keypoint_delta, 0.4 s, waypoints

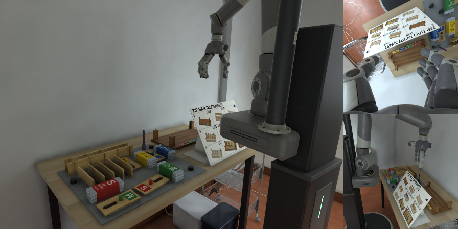R 235 62 1215, -2 100 -1, -95 -3 -32, 107, tips 0 -71 176, 30 60 178, 0 60 178, -30 60 178. Base. Camera 493, 0 24 97, 100 -2 0

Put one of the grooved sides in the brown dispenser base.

R395511450464502471517497527t500515500i500481500m500481500r500481500 B500500500
